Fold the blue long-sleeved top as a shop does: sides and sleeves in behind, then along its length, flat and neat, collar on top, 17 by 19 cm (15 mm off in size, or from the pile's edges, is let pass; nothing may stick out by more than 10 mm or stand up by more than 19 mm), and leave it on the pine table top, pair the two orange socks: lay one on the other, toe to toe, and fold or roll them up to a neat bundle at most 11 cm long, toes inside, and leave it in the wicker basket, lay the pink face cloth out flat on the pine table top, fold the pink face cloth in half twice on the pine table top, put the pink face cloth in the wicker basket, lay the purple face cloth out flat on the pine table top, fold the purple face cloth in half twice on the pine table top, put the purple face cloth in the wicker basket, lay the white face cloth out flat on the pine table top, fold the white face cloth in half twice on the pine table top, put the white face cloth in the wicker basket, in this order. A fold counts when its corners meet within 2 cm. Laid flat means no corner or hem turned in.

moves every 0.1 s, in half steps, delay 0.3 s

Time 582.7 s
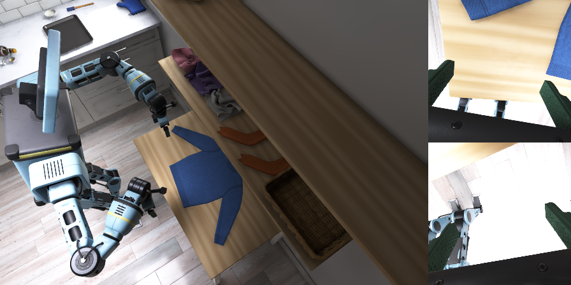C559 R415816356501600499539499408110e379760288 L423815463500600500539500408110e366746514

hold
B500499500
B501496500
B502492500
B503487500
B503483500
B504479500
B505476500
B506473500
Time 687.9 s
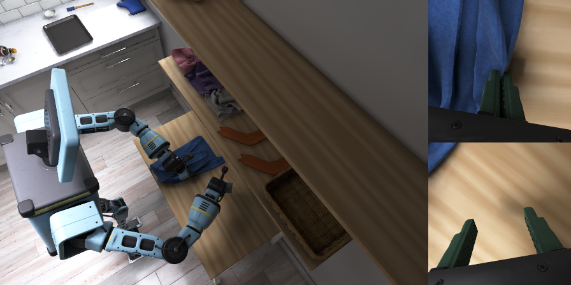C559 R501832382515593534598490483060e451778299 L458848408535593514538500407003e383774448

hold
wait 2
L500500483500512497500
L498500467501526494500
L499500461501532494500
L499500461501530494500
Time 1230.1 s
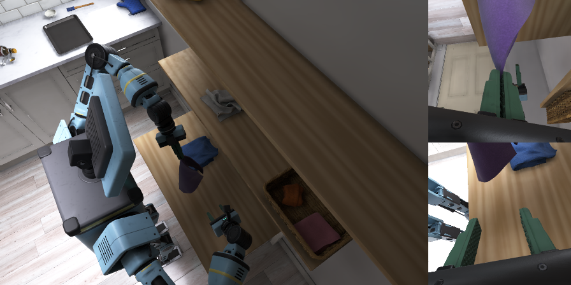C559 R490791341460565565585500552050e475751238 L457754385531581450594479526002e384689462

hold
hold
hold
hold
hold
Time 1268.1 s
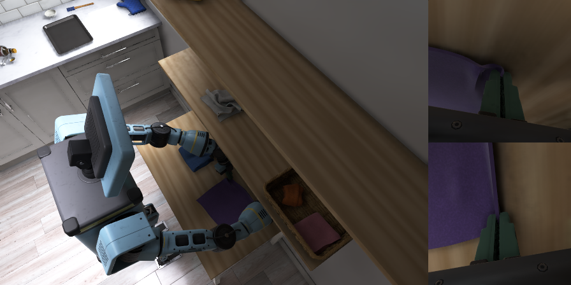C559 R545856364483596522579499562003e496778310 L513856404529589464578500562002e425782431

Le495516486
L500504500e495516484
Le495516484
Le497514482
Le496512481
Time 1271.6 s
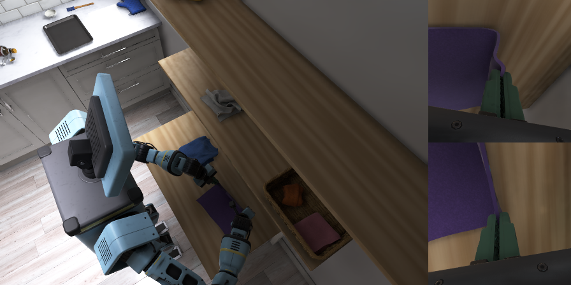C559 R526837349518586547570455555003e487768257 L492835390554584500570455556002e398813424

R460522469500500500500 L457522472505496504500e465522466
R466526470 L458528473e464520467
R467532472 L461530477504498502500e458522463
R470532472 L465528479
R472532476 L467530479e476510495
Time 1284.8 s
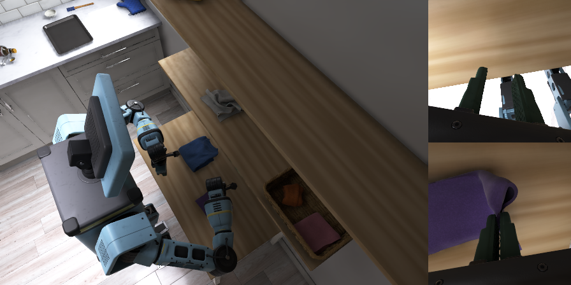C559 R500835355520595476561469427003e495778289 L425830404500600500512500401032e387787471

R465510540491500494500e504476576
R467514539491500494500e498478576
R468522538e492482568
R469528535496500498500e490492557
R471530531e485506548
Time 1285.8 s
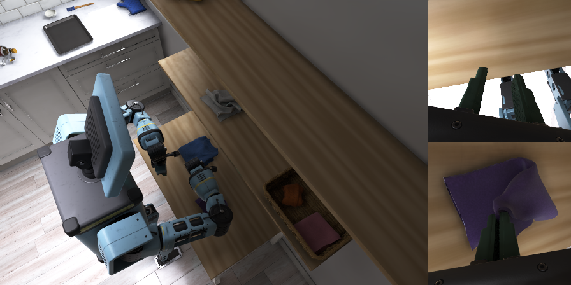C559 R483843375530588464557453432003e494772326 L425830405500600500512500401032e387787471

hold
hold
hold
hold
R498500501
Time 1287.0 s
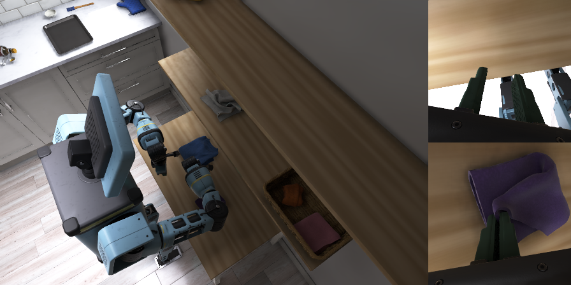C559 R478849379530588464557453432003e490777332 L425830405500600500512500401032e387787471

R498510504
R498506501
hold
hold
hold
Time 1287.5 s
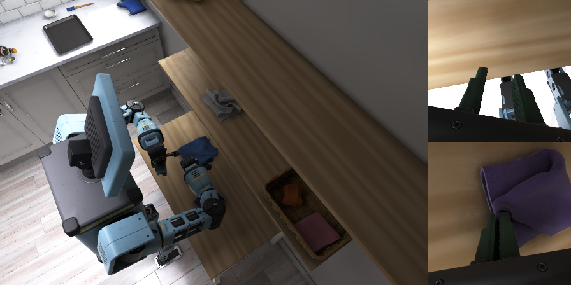C559 R476852382530588464557453432003e487779334 L425830405500600500512500401032e387787471

R501500504
R500500507500500500510
R499500508500500500506
R496500508
R495500506
R495500506500500500512
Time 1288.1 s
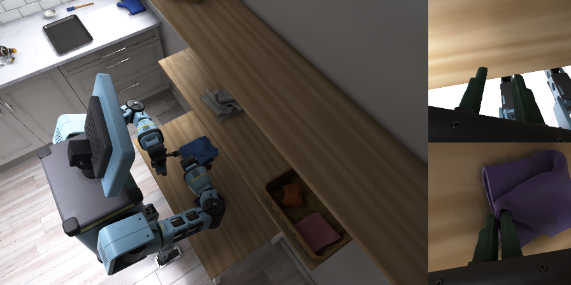C559 R476853383530588464557453432013e487779335 L425830404500600500512500401032e387787471

R496500505
R496500505500500500515
R496500505
R495498504
R497486502503500500500
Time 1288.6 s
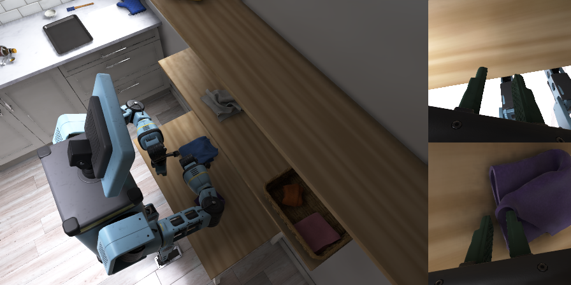C559 R475853384530588464557453432018e486780337 L425830404500600500512500401032e387787471

R496472501505500504500
R497460500508500507500e519476486
R498456497508498507503
R501462487508490511500
R502472472509482516500
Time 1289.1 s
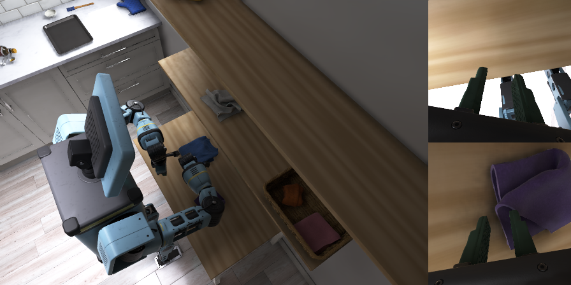C559 R474849385529589466557455431026e487779336 L425830405500600500512500401032e387787471

R509476454509478516500
R514480438507478517503
R515486432509478519500
R513490433510478517500
R511496437511476515500
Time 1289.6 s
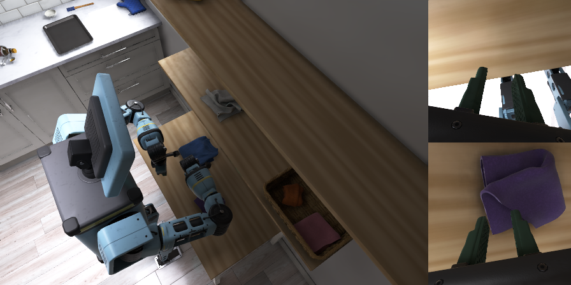C559 R474840379521595476570468436029e495773324 L425830405500600500512500401032e387787471

R508504442511476515500e507482411
R505510442511476515500
R504512445512478513500
R503518443512478513500
R501518447511478512500
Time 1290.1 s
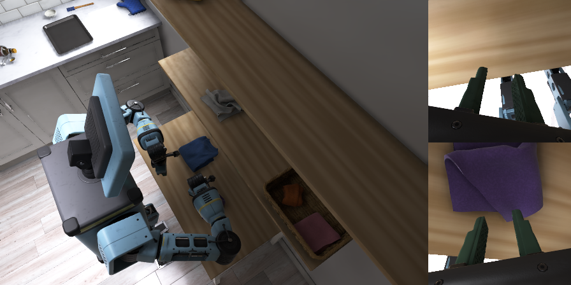C559 R478838361510599489586486452032e500768297 L425830404500600500512500401032e387787471

R501512467508486507500
hold
hold
hold
R497506500500486500500
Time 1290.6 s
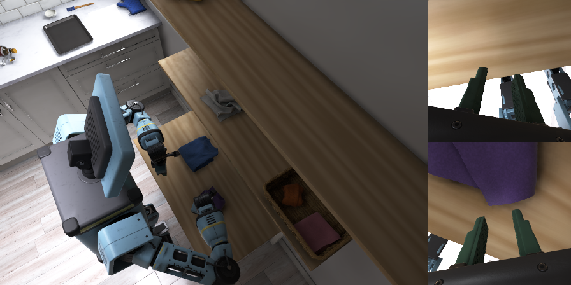C559 R479842348500600500595500469032e497766276 L425830404500600500512500401032e387787471

R496510501500470500500
R496512501499464498500
R496512501500464497497
R494512502502464499500
R493512500500464500500e504496509
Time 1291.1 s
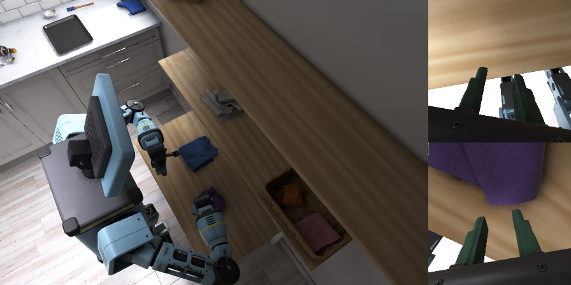C559 R478843348500600500598500480032e497766277 L425830404500600500512500401032e387787471

R496514501499466498500
R497512502500466497500
R494512502502464499500
R493512500502464499500
R496512501502466499500
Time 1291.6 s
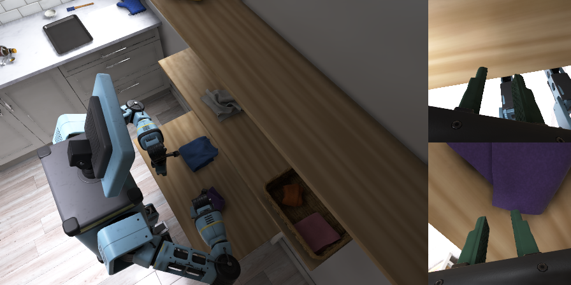C559 R477847348501600500599499514029e497766279 L425830404500600500512500401032e387787471

R494510502500466497500
R494512502499464498500
R494512502500466500500
R498506501502480499500
hold
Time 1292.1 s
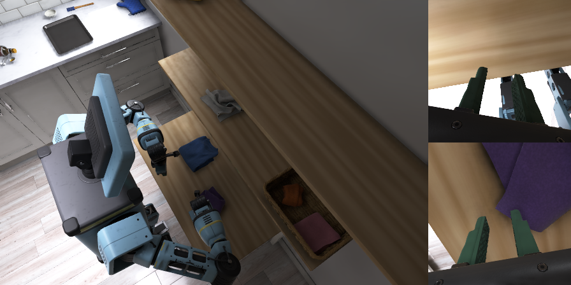C559 R475850349503600502589497546029e498767280 L425830404500600500512500401032e387787471

hold
hold
R499508498
R497516500
R498520501
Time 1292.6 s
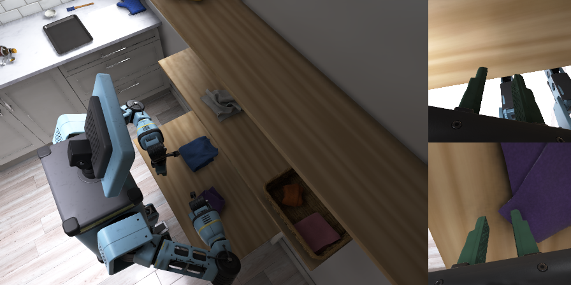C559 R475851349503600502580496560029e498767281 L425830404500600500512500401032e387787471

R501518502e501504509
R498518501
R498516501
hold
R499506498
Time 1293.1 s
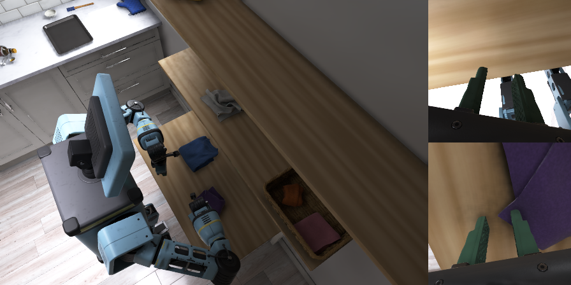C559 R474856349503600502580496560029e498769282 L425830405500600500512500401032e387787471

hold
hold
R500504500498500501495
R501504502498500501491
R504504502
R504502502501500502496
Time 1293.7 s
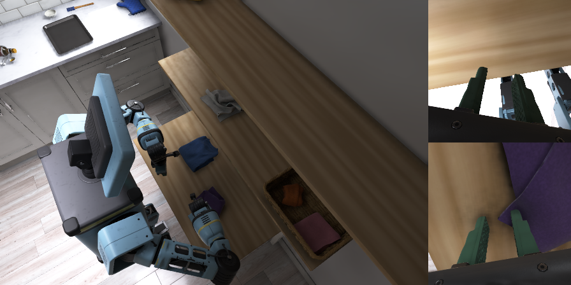C559 R474857349504600503580496560029e497769283 L425830404500600500512500401032e387787471

R504502502
R503502500498500501496
R504502502
R504502502500500500497
R504502502
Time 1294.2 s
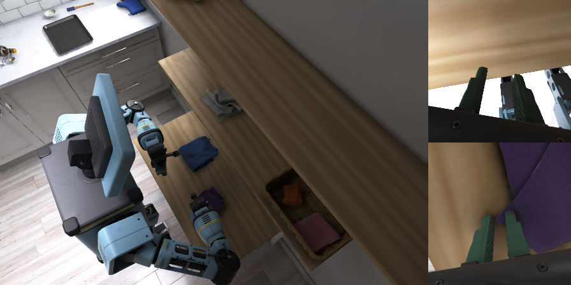C559 R475857350503600503580496560016e498769283 L425830404500600500512500401032e387788471

R503502500500500500497
R504502502
R504502502
R504502502
R504502502
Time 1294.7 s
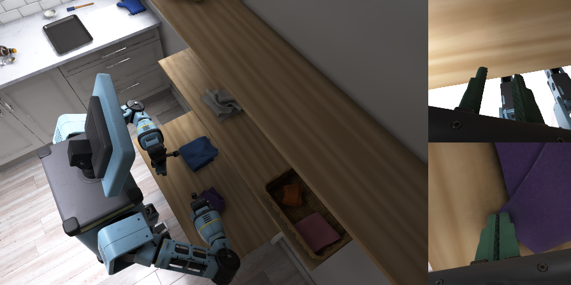C559 R475857350503600502580496560002e498769284 L425830404500600500512500401032e387787471

R504502502
hold
hold
hold
R501490502502502496500
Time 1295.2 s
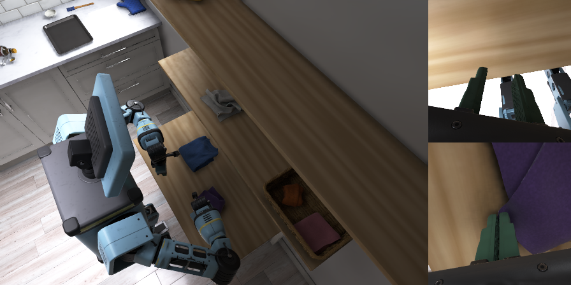C559 R476857350503600502580497560002e498769284 L425830404500600500512500401032e387787471

R501478502505506494500
R501472504505508494500
R498470507504508492500
R495466516505516489500
R496462525506526488500
R493466535506528488500
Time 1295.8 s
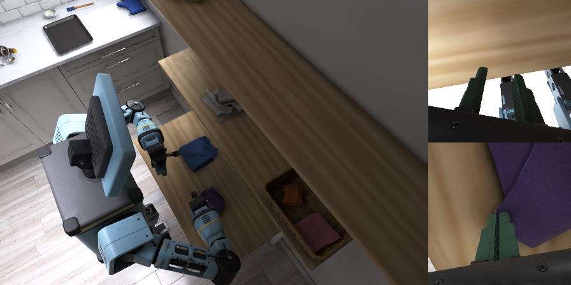C559 R476853351506600505582492557002e498768283 L425830404500600500512500401032e387788471

R491472539505528489500
R493482538504528492500
R496490535502526493500e501510549
R498496531501524494500e500508547
R499498518499514496500
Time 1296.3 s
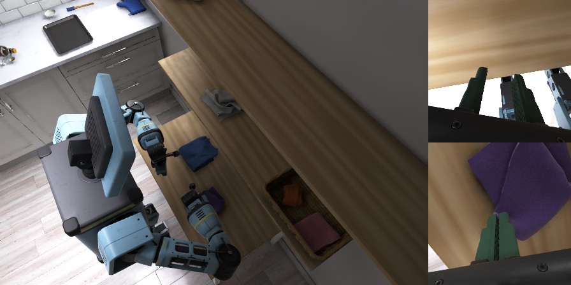C559 R474844359518598507591480537001e499769289 L425830404500600500512500401032e387787471

hold
hold
hold
R502502479498488507512
R501506457497474512524
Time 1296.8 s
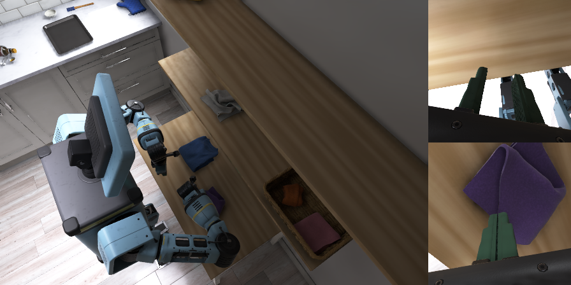C559 R474843365524597505595476521000e499771298 L425830405500600500512500401032e387787471

R500508453496470515500
R501510460496470515513
R501512467497476512500
R500514473496482508504
R501516477496484508500
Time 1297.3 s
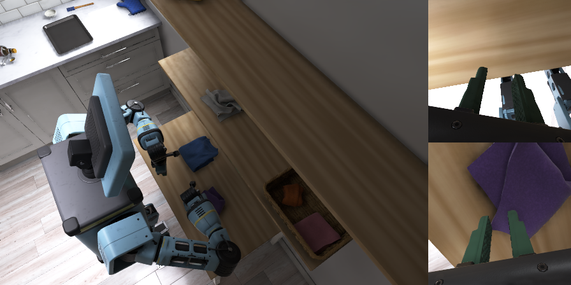C559 R474844358516599505592483536024e499769289 L425830404500600500512500401032e387787471

R500516480496484508504
R500518483496484505500
R500518490496484505500
R499512496498490504500
hold
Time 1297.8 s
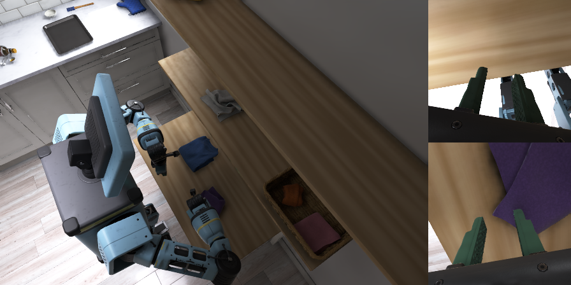C559 R474848350505600503584494553036e498767281 L425830404500600500512500401032e387787471

hold
hold
R500510500500500500497
R500520500498500501496
R500524500
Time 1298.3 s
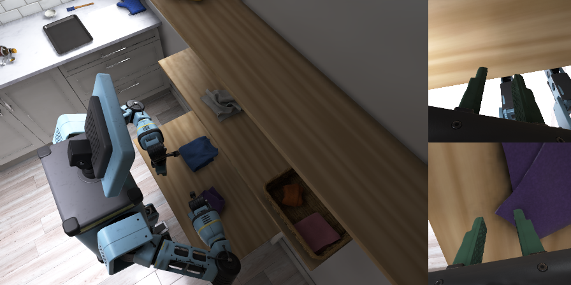C559 R474850349503600502580496560036e498767281 L425830405500600500512500401032e387787471

R501522502
R500522503
R498522501500500503500
R500514500500500503497
hold
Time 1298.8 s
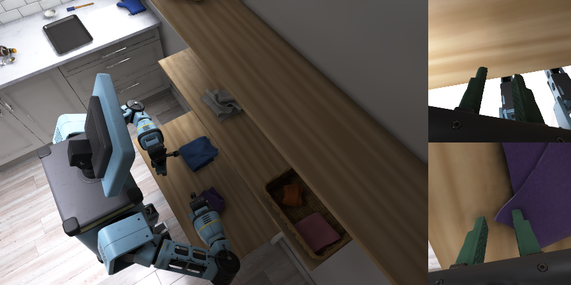C559 R474855349502600502580497560032e497769282 L425830405500600500512500401032e387787471

hold
hold
R499508498498500501496
R502508499498500501491
R503508500
R503508500497500502495
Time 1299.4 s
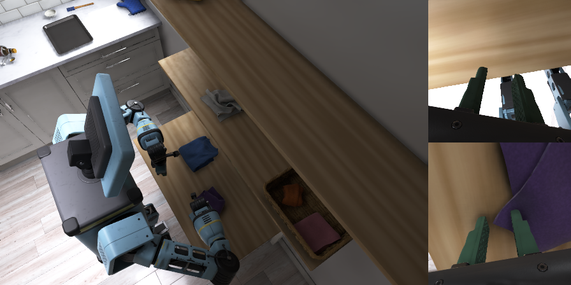C559 R474857350502600502580497560029e497770283 L425830404500600500512500401032e387787471

R503508500
R503508500498500501497e503496508
hold
hold
R500508497498500501497
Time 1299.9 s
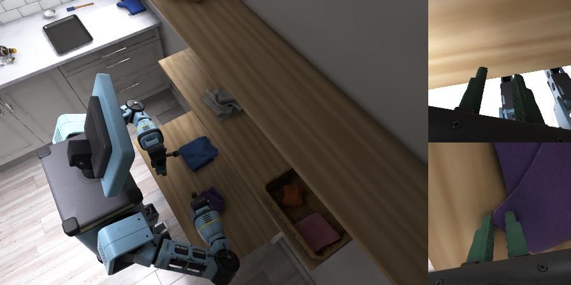C559 R475857350502600502580497560016e497770283 L425830404500600500512500401032e387787471

R502508499
R499508498498500501497
R502508499
R499508498498500501495
R499508498
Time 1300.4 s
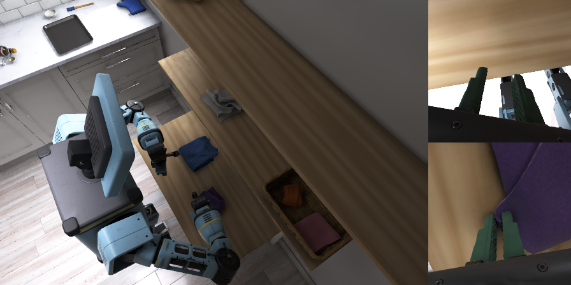C559 R476857351502600502580497560009e498769284 L425830405500600500512500401032e387787471

R500508497
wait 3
R500500500500502500500
R500492500500504497500
R501486502502504496500
R502482503504504495500
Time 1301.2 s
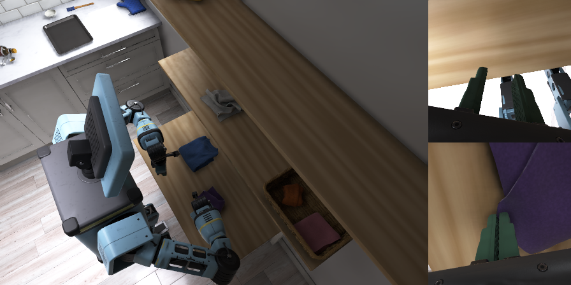C559 R476857351502600502580497560002e498769284 L425830404500600500512500401032e387787471

R501482504504504495500
R500482503504504495500
R499482506504506495500
R500484510504512492500
R498484514504514492500
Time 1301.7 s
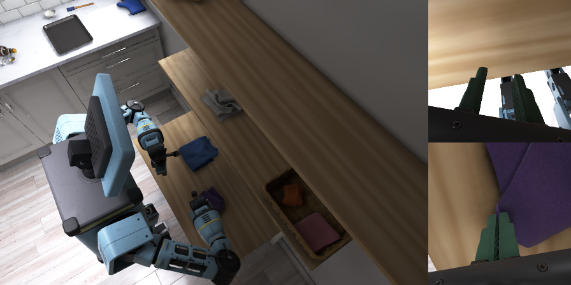C559 R476853351506600504582493557002e498768283 L425830405500600500512500401032e387787471

R496482515504514492500
R496482518504514492500
R496484518504512492500
R498490514
hold
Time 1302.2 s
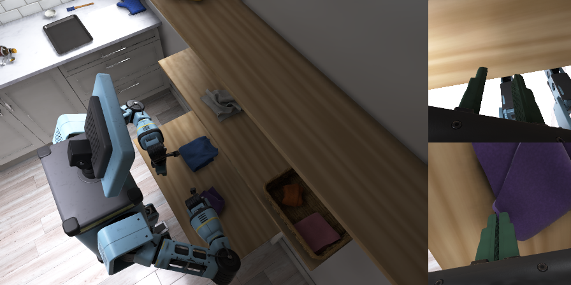C559 R476848354513599507587485548002e498768284 L425830405500600500512500401032e387787471

R500502500500502500500
hold
hold
R490498507502510496500
R482498516503520490500
